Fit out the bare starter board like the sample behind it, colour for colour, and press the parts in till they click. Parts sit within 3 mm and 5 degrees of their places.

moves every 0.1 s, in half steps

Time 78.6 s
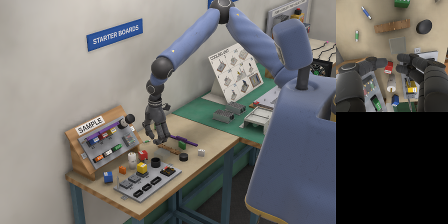C526 R479745674498600501560502420020t500478659i515520660m485520660e559614734

R461508614499522498500e521520535
R460510610499522498500e515526531
R463518602499520498500e508532529
R469530591499518498500e501536523
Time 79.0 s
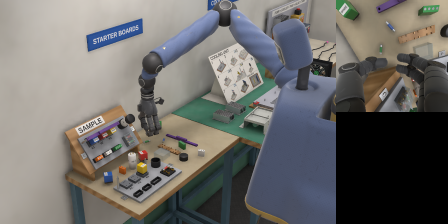C526 R471749697500600500548500412020t500478659i515520660m485520660e563619741

R476540562500514500500
R486550534
R496544510503502501500
R498532501
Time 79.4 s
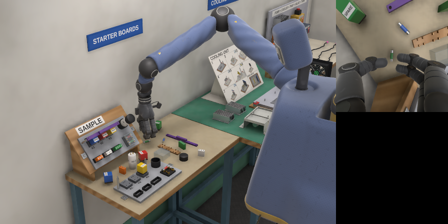C526 R469758704500600500543500410020t500478659i515520660m485520660e561626744

R501516497
hold
hold
hold
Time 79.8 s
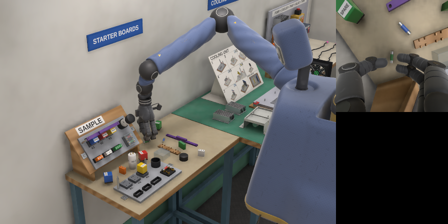C526 R469760704500600500543500410020t500478659i515520660m485520660e561627744

R501514497
R500530500500498500500
R500536500500496500500
R502528499e489518500
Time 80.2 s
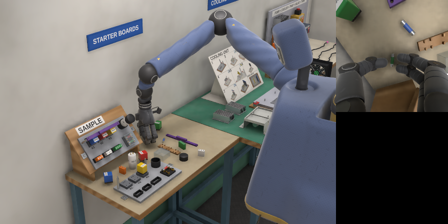C526 R469766704500600500545500411020t500478659i515521660m485520660e560630745

R503516497
R500502496
hold
Rt500505500i500496500m500496500
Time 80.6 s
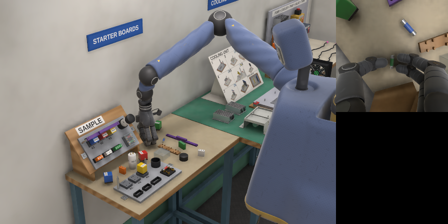C526 R469767704500600500545500411020t500478659i515520660m485520660e559631745

Rt500506500i500495500m500495500
Ri500495500m500495500
Rt500504500i500495500m500495500
Rt500503500i500495500m500495500
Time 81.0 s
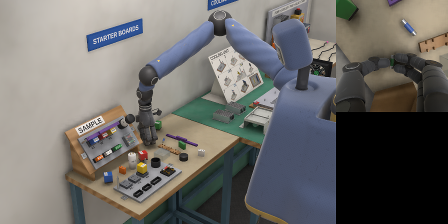C526 R469767704500600500545500411007t500484659i515515660m485514660e559631745

Rt500503500i500495500m500495500
Rt500504500i500495500m500495500
Rt500500499i500499499m500499499
Rt500502497i500499498m500499498
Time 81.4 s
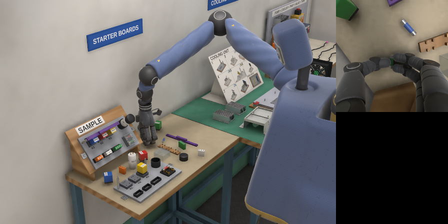C526 R469767704500600500545500411004t500485659i515512661m485512661e559631745

Ri500498498m500498498
Rt500503498
hold
hold
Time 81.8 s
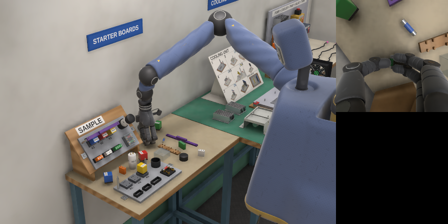C526 R469767704500600500545500411003t500486658i515512660m485512660e559631745

R501490497
R501482497
R501474497i500498499m500498499
R500468496t500503499i500497499m500497499
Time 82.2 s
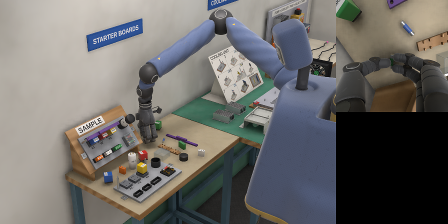C526 R469764704500600500545500411003t500486658i515511660m485511660e560629745

R501452493
R505436487
R514430466500494500500t500504498e511456485
R524436438500488500500
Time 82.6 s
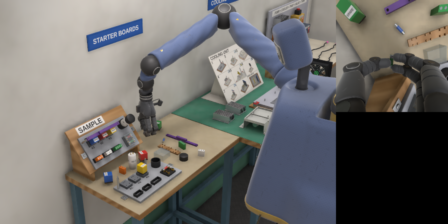C526 R471752700500600500547500412002t500486658i515511660m485511660e563623743

R533450408502484499500
R542468389501482497500
R545480381499480498500e484480472
R547488380497478499500e481482471
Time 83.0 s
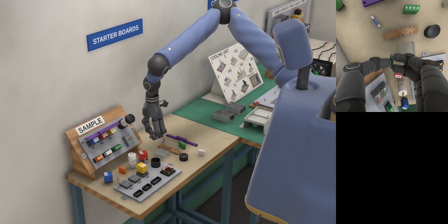C526 R479745678500600501559501419002t500486658i515511660m485511660e562615738

R548490378497478499500e475486467
R548494378499478498500e469490463
R546500378500480500500e463494459
R544504379500480500500e458498457
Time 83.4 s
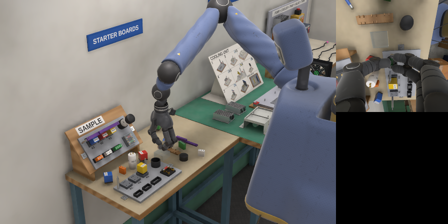C526 R489745653499600501570501429002t500486658i515511660m485511660e556612729

R543512386497480499500e455504456
R540522399497482499500e456510458
R528536427497488499500
R516546456499492498500
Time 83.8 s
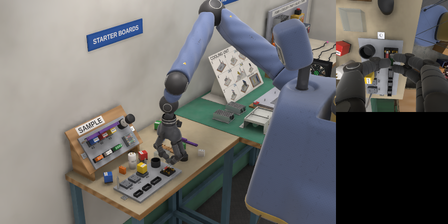C526 R496751634500600500578500437002t500486658i515511660m485511660e546613719

R507544482
R503534492
R501518497
hold
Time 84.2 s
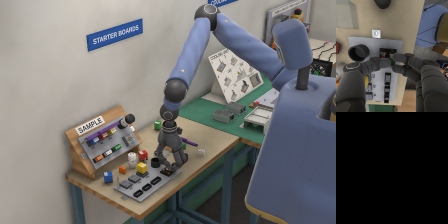C526 R497757633500600500578500438002t500486658i515511660m485511660e542618718

hold
hold
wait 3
R500502496499502503500
R500506496497502503500
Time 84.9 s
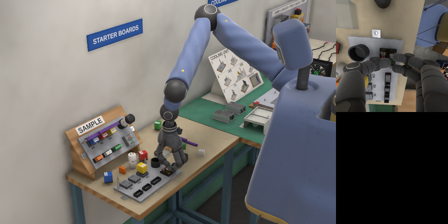C526 R497757633500600500578500437002t500486658i515511660m485511660e542618718

R500510496497502503500
R501510497
R501510497
R500508496
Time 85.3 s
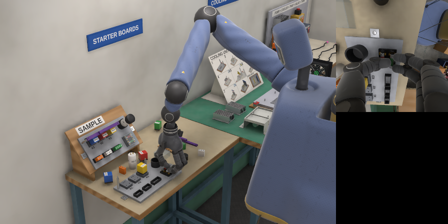C526 R497760633498600498578500437002t500486658i515511660m485511660e541621720

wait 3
R501500497t500505498i500496498m500496498
R502498499m500495498
hold
Rt500504498m500496498
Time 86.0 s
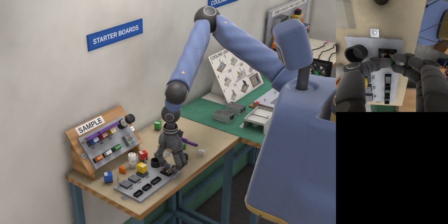C526 R497760633498600498578500437003t500486658i515511660m485511660e542621720

Rt500501499i500499499m500499499
Rt500499500i500501500m500501500
Rt500498500i500502500m500503500
Rt500496500i500504500m500504500
Rt500495500i500504500m500504500
hold
Rt500496501i500502500
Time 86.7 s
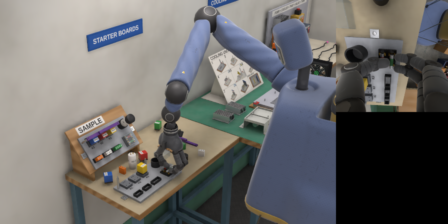C526 R497760633498600498578500437011t500482657i515516660m485516660e542621720

hold
Rt500497501
hold
R499494498501500497500t500497502
R498490496t500503502i500496500m500496500
R500486496502500499500t500505501i500495500m500495500
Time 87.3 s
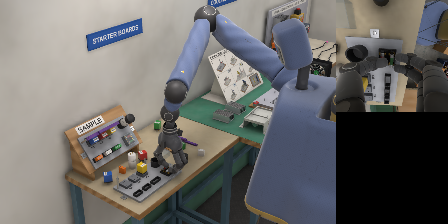C526 R497759633499600499577500437013t500480659i515516660m485515660e542620720

R501486497504498498500t500506500m500495500e500488489
R501490497t500505499i500495500m500495500e501488491
Rt500504500i500495500m500495500
Rt500504500i500495500
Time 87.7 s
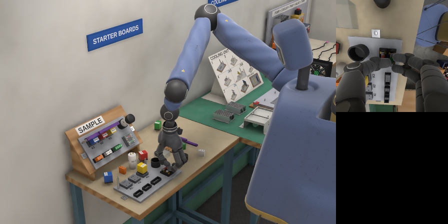C526 R497757633500600500578500437000t500487659i515510660m485509660e542618718

Rt500504500
Rt500500499i500499500
Rt500502498i500498499m500497499
Rt500504497i500497498m500496498
Ri500496498m500496498
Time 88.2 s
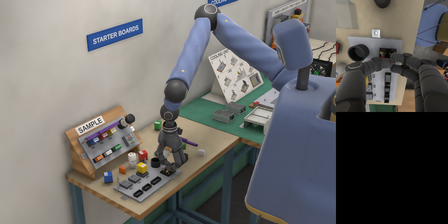C526 R497757633500600500578500437000t500491657i515506659m485505659e542618718

Rt500506497i500495497m500495497
R501504497t500502499i500498499m500498499
R501510497t500499501i500500501m500501501
R501514497
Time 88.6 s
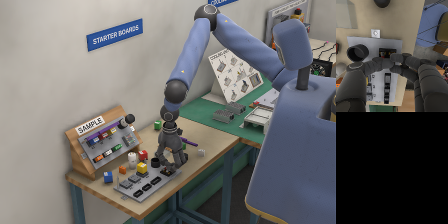C526 R497758633500600500578500437000t500492657i515505659m485505659e541618718

R499512498m500501500
R499516498t500507496i500494497m500495497
R499522498t500515491i500488493m500488494
R499526498t500519487i500484490m500485491
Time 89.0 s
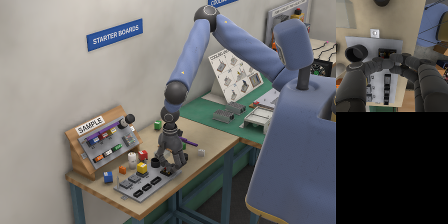C526 R497760633499600500578500438000t500494655i515503657m485503655e541620718

R499526498t500517489i500486491m500486493
Rt500515491m500486495
R497524499i500487493m500487496
hold
R497522499501502497500
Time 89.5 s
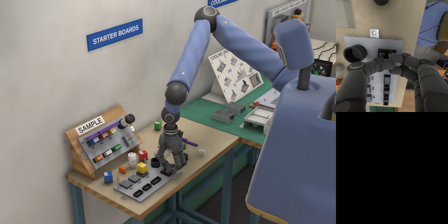C526 R497760633499600499578501438000t500496652i515502656m485503653e540620718

hold
R497510499
R497498499t500514493
R497486499t500506497i500495497m500495500
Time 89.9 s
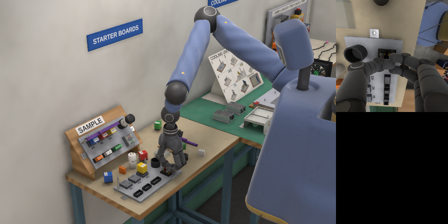C526 R497760633499600499578500437000t500496654i515503657m485503655e541620719

R499474498t500491502i500509501m500509503e509478496
R503468497t500480505i500517502m500518503
R503470497t500481503i500518502m500518503
R503484497t500487502i500514502m500514502
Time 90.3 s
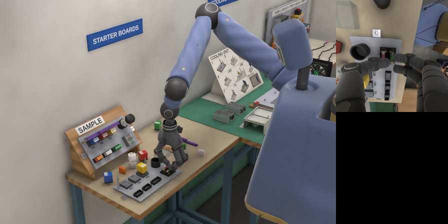C526 R497754633500600500578500437014t500480658i515516659m485517659e543616718

Rt500495500m500507501
hold
hold
hold
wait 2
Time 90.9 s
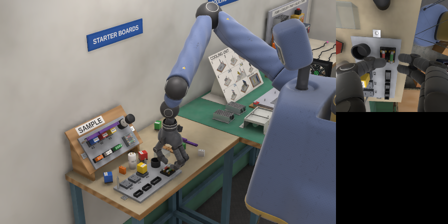C526 R497754633500600500578500437026t500475658i515523660m485523660e543616718

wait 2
R492498491497500503500t500506500i500495500m500495500
R481498482492500508500
R474498474488500512500t500506500m500495500
R470498471484500513500i500495500m500495500
